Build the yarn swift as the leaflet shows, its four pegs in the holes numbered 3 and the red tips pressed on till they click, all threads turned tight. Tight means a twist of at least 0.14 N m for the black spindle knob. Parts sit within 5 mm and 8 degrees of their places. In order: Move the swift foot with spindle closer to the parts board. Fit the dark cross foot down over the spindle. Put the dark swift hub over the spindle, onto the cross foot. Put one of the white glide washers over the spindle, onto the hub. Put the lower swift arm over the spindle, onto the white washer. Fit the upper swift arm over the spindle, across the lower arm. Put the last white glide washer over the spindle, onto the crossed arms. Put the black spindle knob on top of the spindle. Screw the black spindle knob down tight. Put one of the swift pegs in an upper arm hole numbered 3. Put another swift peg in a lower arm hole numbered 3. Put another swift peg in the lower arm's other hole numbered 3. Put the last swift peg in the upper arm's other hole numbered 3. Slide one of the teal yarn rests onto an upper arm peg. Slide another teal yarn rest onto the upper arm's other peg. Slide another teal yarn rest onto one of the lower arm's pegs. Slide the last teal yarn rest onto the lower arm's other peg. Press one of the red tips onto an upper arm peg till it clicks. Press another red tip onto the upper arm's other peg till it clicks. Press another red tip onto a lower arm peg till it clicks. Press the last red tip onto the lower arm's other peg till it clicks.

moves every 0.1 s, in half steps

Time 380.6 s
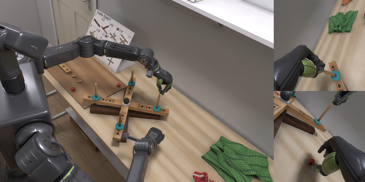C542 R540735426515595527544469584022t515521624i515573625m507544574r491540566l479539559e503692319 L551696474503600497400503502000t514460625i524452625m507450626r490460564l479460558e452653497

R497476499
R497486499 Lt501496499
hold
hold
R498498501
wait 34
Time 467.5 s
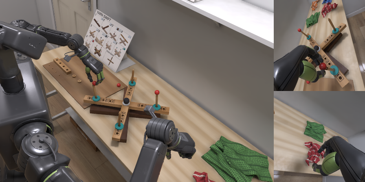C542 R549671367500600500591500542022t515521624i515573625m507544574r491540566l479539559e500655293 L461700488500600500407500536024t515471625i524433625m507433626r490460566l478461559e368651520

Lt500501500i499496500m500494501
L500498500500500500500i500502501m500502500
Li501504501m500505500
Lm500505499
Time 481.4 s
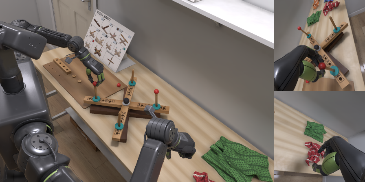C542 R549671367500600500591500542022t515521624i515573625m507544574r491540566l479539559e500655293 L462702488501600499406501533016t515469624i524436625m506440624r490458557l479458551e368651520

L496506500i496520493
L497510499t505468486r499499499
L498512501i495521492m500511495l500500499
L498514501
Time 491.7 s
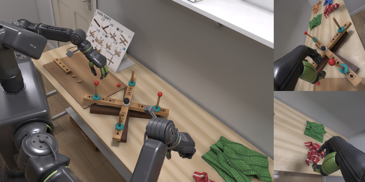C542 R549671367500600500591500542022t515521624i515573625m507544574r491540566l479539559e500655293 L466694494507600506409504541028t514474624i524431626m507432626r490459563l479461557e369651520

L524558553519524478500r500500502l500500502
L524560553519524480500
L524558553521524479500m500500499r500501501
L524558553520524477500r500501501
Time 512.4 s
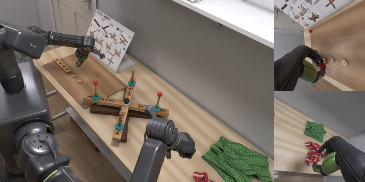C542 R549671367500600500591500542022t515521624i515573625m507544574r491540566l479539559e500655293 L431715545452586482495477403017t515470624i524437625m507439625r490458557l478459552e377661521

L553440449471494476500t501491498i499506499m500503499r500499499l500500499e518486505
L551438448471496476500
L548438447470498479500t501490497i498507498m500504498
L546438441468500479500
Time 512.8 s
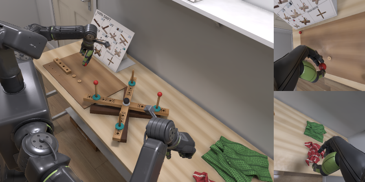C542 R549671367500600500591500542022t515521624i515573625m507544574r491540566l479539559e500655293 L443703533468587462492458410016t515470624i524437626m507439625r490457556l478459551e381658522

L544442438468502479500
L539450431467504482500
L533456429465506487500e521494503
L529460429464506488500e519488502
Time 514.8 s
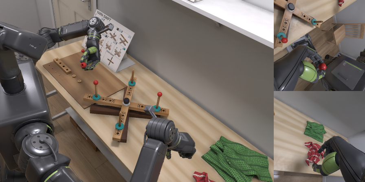C542 R549671367500600500591500542022t515521624i515573625m507544574r491540566l479539559e500656293 L454656467454501411457412522016t515470624i523437626m506440626r490457556l478459551e395664522

L479464479474514497500
L482466484479512497500e509514496
L486472489486508498500e507512497
L490484493493504499500
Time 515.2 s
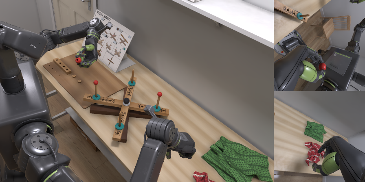C542 R549671367500600500591500542022t515521624i515573625m507544574r491540566l479539559e500655293 L450649464446488416458418539016t515470624i523437626m506440626r490457556l478459551e396666522

hold
hold
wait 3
L496500502
hold
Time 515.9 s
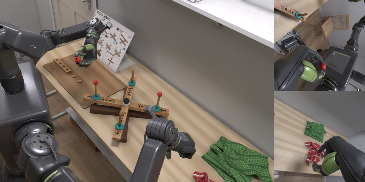C542 R549671367500600500591500542022t515521624i515573625m507544574r491540566l479539559e500656293 L450648464446488417458419540016t515470624i523437626m506440626r490457556l478459551e396666522

hold
hold
L503502497503500497500
L508506494507502490500t500490498i499507498
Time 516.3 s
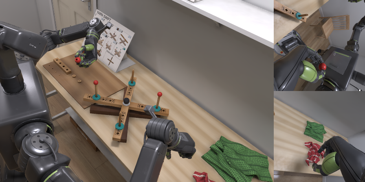C542 R549671367500600500591500542022t515521624i515573625m507544574r491540566l479539559e500656293 L450649464445490417456419539016t515470624i523437626m506440626r490457556l478459551e396666522

L515510489511504482500
L520514486515506475500
L524516485520506471500
L526516484521506470500
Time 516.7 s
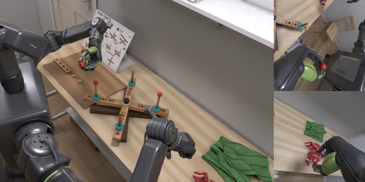C542 R549671367500600500591500542022t515521624i515573625m507544574r491540566l479539559e500656293 L455653461442511419443424531016t514470624i524437626m506439626r490457556l478459551e402667521

L523518483521506470500
L523518483520506471500
L523518483521506468500
L525518482521506468500
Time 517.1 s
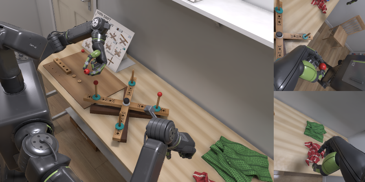C542 R549671367500600500591500542022t515521624i515573625m507544574r491540566l479539559e500656293 L461659458443536426428434524016t514470624i524437626m506439626r490457556l478459551e408666520

L523518483521506468500
L523520483521506468500
L523520483521506468500
L523520483521506470500
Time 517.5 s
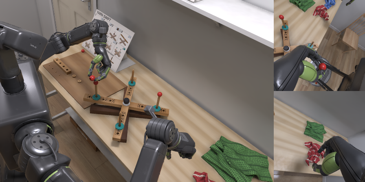C542 R549671367500600500591500542022t515521624i515573625m507544574r491540566l479539559e500656293 L467664455450559436416449519016t514470624i524437626m506439626r490457556l478459551e413666519

L521518484520506471500
L520520482519506469500
L522520481521506468500
L522520481521508468500t502490497m501504498
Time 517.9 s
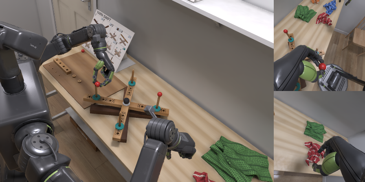C542 R549671367500600500591500542022t515521624i515573625m507544574r491540566l479539559e500656293 L472670451463578449407467517016t514470624i524437626m506439626r490457556l478459551e416667518

L521520484521506468500
L521522484521506468500
L520522482521506468500
L520522482519506469500
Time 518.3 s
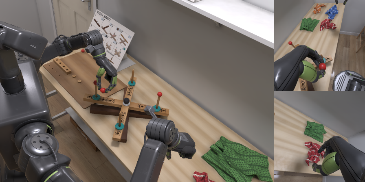C542 R549671367500600500591500542022t515521624i515573625m507544574r491540566l479539559e500656293 L478675448480591464403486518016t515470624i524437626m507440625r490457556l478459551e418668517

L519520484519506469500
L519522484521506468500
L520522482521506468500
L520524482520506471500
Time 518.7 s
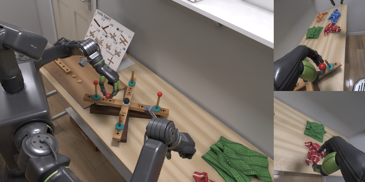C542 R549671367500600500591500542022t515521624i515573625m507544574r491540566l479539559e500656293 L483680445498597477403503522016t515470624i524437626m507440625r490457556l478459551e420671515

L518524483521506468500
L518524483521508468500
L518524483521508468500
L518526483519506469500
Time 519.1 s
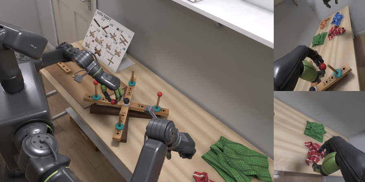C542 R549671367500600500591500542022t515521624i515573625m507544574r491540566l479539559e500656293 L489686441522597493408523531016t515470624i524437626m507440625r490457556l478459551e421676513

L519526484521506468500
L519526484521506468500
L517524485518506472500
L514522487517506475500
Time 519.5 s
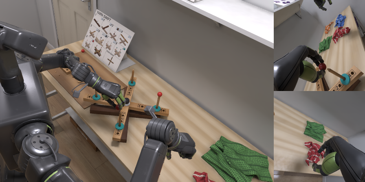C542 R549671367500600500591500542022t515521624i515573625m507544574r491540566l479539559e500656293 L495692438542590504416538539016t515470624i524437626m507440625r490457556l478459551e421683510

L511516490513504481500
L506508495508502488500t503490497m499503499
L502504499503500492500
hold
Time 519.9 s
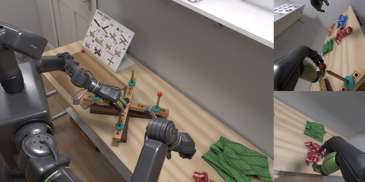C542 R549671367500600500591500542022t515521624i515573625m507544574r491540566l479539559e500656293 L497694437550586508420543542016t516470624i524437626m506440625r490457556l478459551e420687508

hold
hold
Lt501493498i499506498m500501499
hold
Lt500493498l501500501
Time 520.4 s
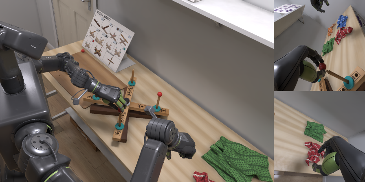C542 R549671367500600500591500542022t515521624i515573625m507544574r491540566l479539559e500656293 L497694437550586508420543542017t516470624i524437626m506440625r490457556l478459551e420687508

L497498503r500500501
hold
hold
hold
L497506499
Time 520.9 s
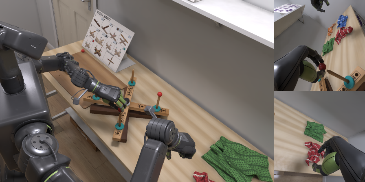C542 R549671367500600500591500542022t515521624i515573625m507544574r491540566l479539559e500656293 L497694438550586508420543542017t515470624i524437626m506439625r490457557l479459552e419687508

L497512499
L498514501502502499500
L498512501
L498512501500500500500
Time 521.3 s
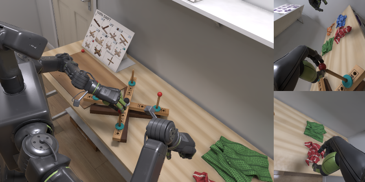C542 R549671367500600500591500542022t515521624i515573625m507544574r491540566l479539559e500656293 L497697437551586508421543543017t515470624i524437626m506439625r490457557l479459552e418688508

L497512499
L497512499
L496512500
L496510500
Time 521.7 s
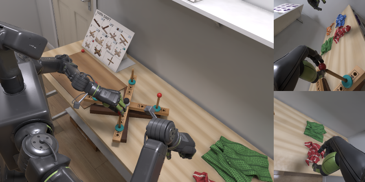C542 R549671367500600500591500542022t515521624i515573625m507544574r491540566l479539559e500656293 L497699437550586508420543543017t515470624i524437626m506439625r490457557l479459552e417690507

L498510501
L499508503t502492498i499507498m500503499
L499506507t502491498i499508498r500500499
L500506509l500500499
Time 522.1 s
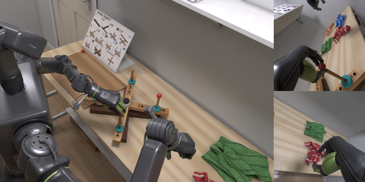C542 R549671367500600500591500542022t515521624i515573625m507544574r491540566l479539559e500656293 L497700437551586508421543543016t515469624i524437626m506439625r490457557l479459552e416691507

L501506511t502491498i498509498
L499506512m500504499
hold
hold
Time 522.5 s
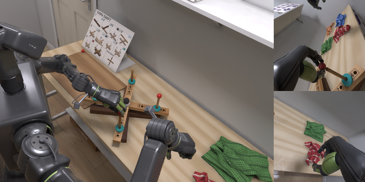C542 R549671367500600500591500542022t515521624i515573625m507544574r491540566l479539559e500656293 L497701438551586508420543543016t515469624i524437626m506439625r490457556l478459551e415690508

L497504499
L496506495
L496508495
L497508499
